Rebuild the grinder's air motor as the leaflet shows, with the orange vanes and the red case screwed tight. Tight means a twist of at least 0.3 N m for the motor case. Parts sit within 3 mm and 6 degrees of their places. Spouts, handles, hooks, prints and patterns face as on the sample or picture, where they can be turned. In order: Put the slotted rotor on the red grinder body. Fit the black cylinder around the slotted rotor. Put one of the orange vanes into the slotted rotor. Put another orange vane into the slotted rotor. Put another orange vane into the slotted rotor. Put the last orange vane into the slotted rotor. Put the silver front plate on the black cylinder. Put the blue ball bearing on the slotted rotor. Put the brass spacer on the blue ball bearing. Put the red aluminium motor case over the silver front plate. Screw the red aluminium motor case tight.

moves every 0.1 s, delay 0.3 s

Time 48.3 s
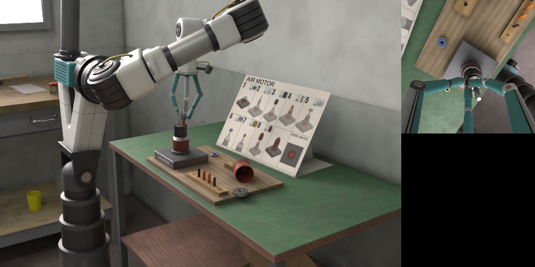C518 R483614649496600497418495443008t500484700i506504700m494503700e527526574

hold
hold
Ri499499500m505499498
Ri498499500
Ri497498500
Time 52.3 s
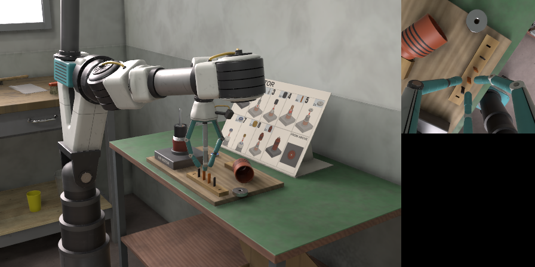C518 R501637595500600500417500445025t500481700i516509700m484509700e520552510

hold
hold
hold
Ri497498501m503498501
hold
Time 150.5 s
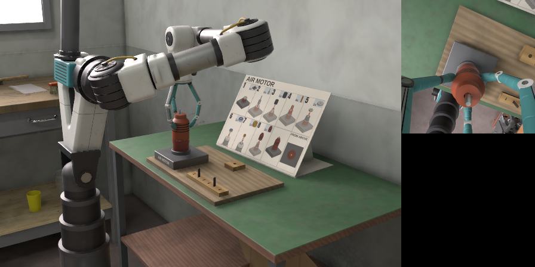C518 R480618647500600500523500403053t500467699i528517699m471516699e531537575

R499499500500571500500t500514497i481487494m520488495
R499499500500571500500
R500499501500571500500e493482496
R499499500500571500500
R499499500501570500500
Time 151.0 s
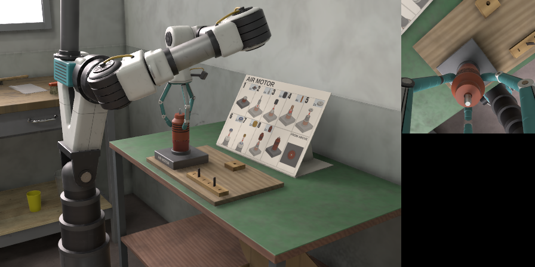C518 R480618647500600500434501424053t500467699i529517699m472517699e529531574

R499499500501563500500
R499499500500553500500e493485497
R499499500500534500500
R499498500500517500500
hold
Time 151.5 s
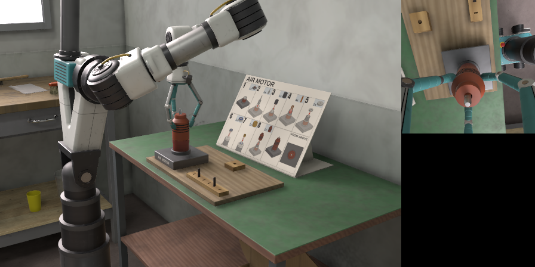C518 R480618647500600501403500526054t500467699i529517699m472517699e525522574

hold
hold
Rt500510498i484491496m514491496
R499499500500499499500t500503499i495497499m505497499
R499499500500498499500t500499500i501500500m499500500
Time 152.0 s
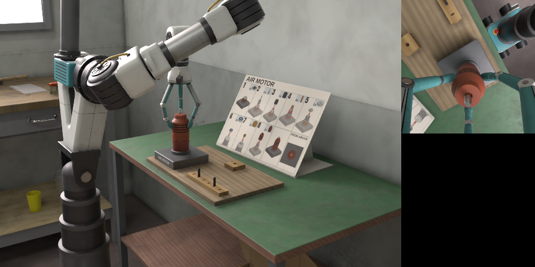C518 R480618647500600501411500546054t500467699i529517699m472517699e524521573

R499499500500496500500t500499500i501500500m499501500
R499499500500487500500t500498500i501500500m499501500
R499499500499475500500t500498500i502500500m499501500
R498499500499458499500t500496500i504501500m497502500
R498499501500444499500t500497500
R498499501500435499500e509518499
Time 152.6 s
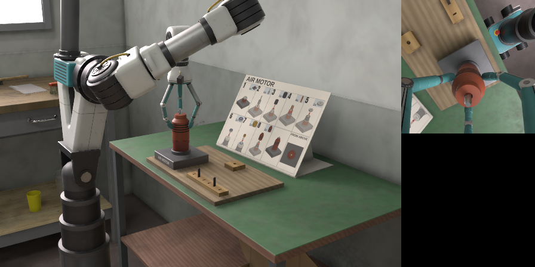C518 R480618647500600501407500537059t500465699i531519699m470518699e525522573

R499499501500431500500m498501500
R499499500500430500500t500499500
R499499500500430499500m499500500e507518499
R498499500500430499500t500499501
R498499501500430499500
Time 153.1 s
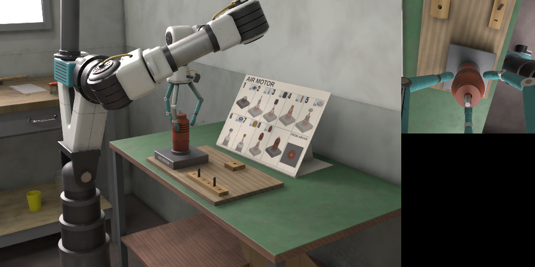C518 R480618647500600501411501454065t500461699i534520699m467520699e528530574

R498499501499430499500e506517501
R499499500500430499500
R499499500500430499500e505515498
R498499500500430500500
R498499500499430500500
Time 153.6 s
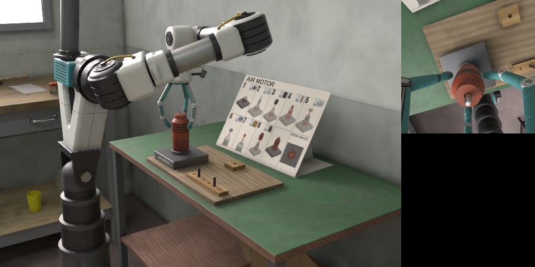C518 R480618647500600501485501401067t500460700i534520699m466520699e530536575

R499499501499430499500e504516501
R499500501500430499500
R498499500500430499500e503512499
R498500500500430500500
R499499500500430500500
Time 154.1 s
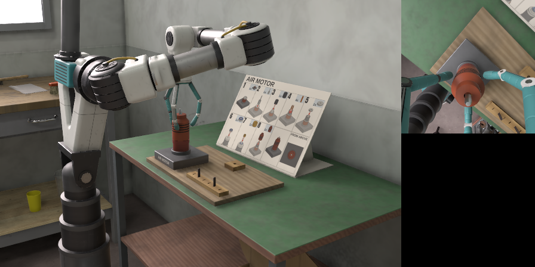C518 R480618647501600500584500446066t500460700i534520699m466520699e533543576

R499500500499430500500e503513499
R499499500500430499500
R498499501500430499500
R498499501500432499500e502511500
R499499500499439499500
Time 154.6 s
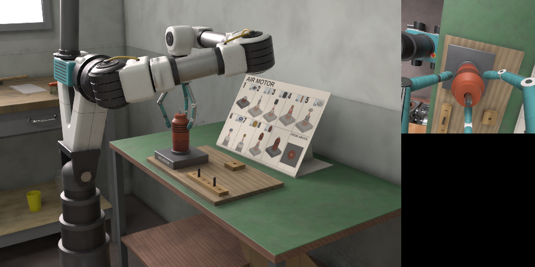C518 R480618646500600500589500546067t500460700i534520699m466520699e534549576

R499499501500449499500
R498499500500466500500
hold
hold
hold
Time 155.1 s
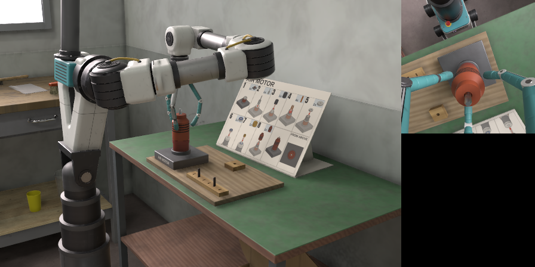C518 R480618647501600501519499598067t500460700i534520699m466520699e534553577

hold
Rt500503500i498499500m502499500
Rt500505500i496498500m504498500
R499499501500501500500t500505500
Rt500505500i496498500m504497500
R499499500500502500500
R498499500500504499500t500512497i486492497m513492497
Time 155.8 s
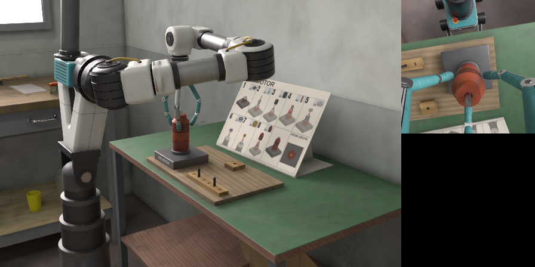C518 R480618647500600501510499600060t500464700i532518699m468519699e534553577

R498499500500512499500t500520494i475486492m523486493
R498499501500524500500t500524493i470483490m528483491
R499499501500540500500t500521494i473484491m526484491e499493497
R499498501500554501500t500521495i474484492m525484492
R499498501500563500500m525485492
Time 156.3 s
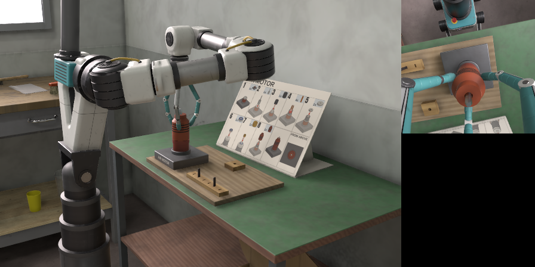C518 R480618646501600501519499598053t500467699i529517699m472517699e534552577

R499498501500566500500t500521495e499489495
R499499501500567500500
R499499501500567500500
R499498501501567500500i475485492m524485493e498489495
R499499501501567500500
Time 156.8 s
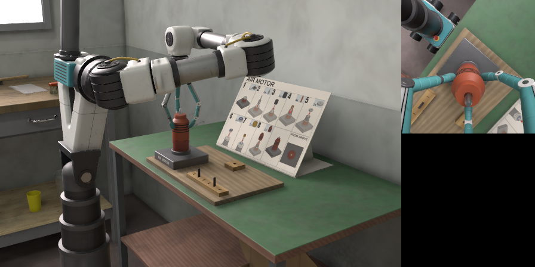C518 R480619646501600500585499552053t500467699i529517699m472517699e533548577

R499498501501567500500e498487493
R499499501501567501500t500520495
R499499501501567501500e497486493
R499499501500568500500
R499498501500568500500
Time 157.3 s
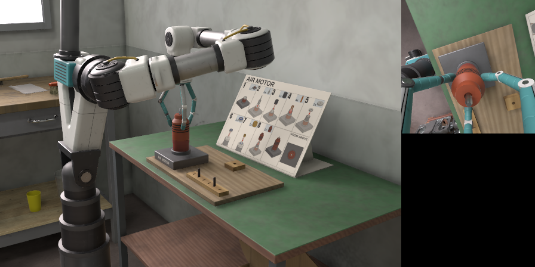C518 R480619647501600500590500457053t500467699i529517699m472517699e532543576

R499499501500567500500
R500499500501567500500e496487494
R499499500501567500500
R499498500501567500500
R499498500500567500500e495484495
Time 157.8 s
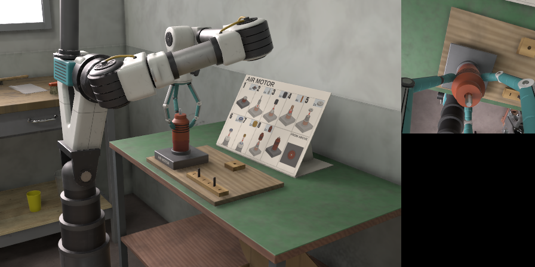C518 R480619647500600500512500401053t500467699i528517699m472517699e531537575

R499499500500567500500
R499499500500568500500i477484492m525485492
R499499500501568500500
R499499500501566500500e493483495
R499498500500559500500
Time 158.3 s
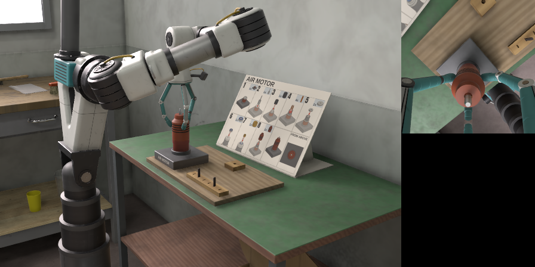C518 R480619647500600500423500436053t500467699i529517699m472517699e528530574

R499499500500549500500i474485492m523483492
R499499499500532500500
R499498499500517500500t500520495i470487491m521482492
Ri469491492m519479493
Ri467493492m516478493
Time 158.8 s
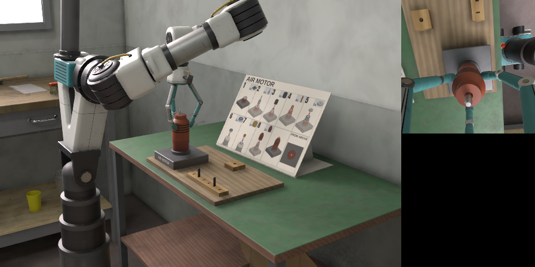C518 R480619647500600501402500518053t500467699i532514699m474519698e526524574

hold
Ri466495492m515476493
Rt500510498i483496497m508489497
Rt500499500i500499500m501500500
Ri501500500m499500500
Rt500498500i501501500m498500500
R498497498t500499500i501502500m498500500
R498494500t500498500i502502500m499500500
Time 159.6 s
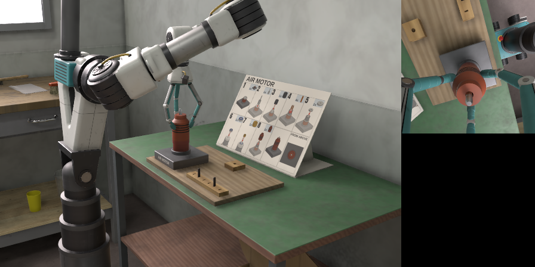C518 R480619647500600501403500526056t500466699i535513699m476522699e525524573

R498486500499500500500t500492500i506506500m490502500
R499478501t500491500i504507500m487501500
R499469501i502506500m489500500
R498461501t500497501m496499501
R498459500e492484488
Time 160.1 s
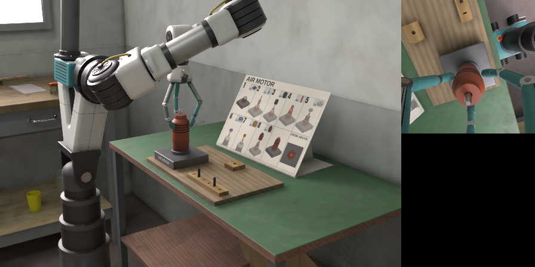C518 R480616646500600500404500527068t500460699i539517699m468524699e525522573

R498463500i500501500
R498474500
hold
R499494501
hold
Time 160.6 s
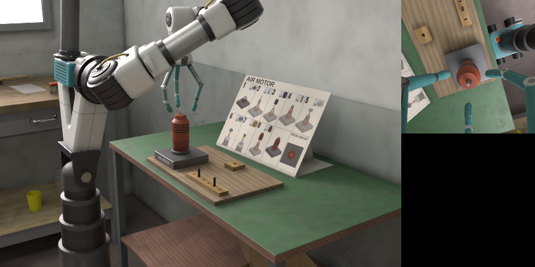C518 R480601646500600500404500527077t500455700i539522699m461523700e522516569

hold
hold
hold
hold
hold
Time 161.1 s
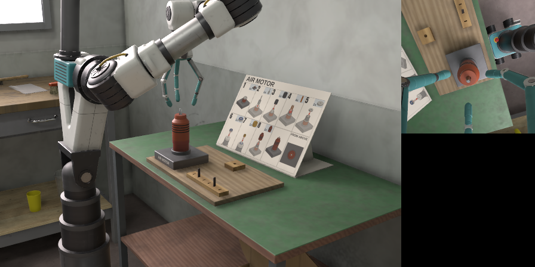C518 R480598647500600500404500527077t500455700i539522699m461523700e521516569

hold
hold
hold
hold
hold
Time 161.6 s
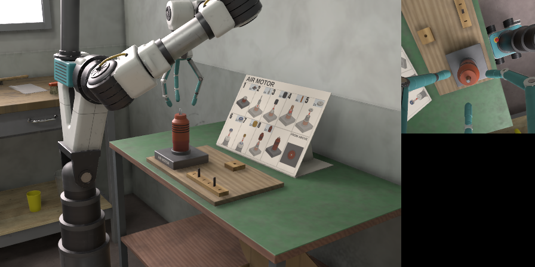C518 R480599647500600500404500527077t500455700i539522699m461523700e521516569

hold
hold
hold
hold
hold
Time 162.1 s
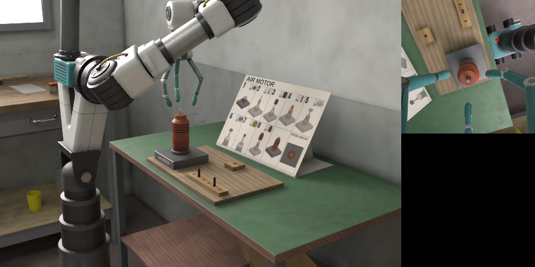C518 R480599647500600500404500527077t500455700i539522699m461523700e521516569

done
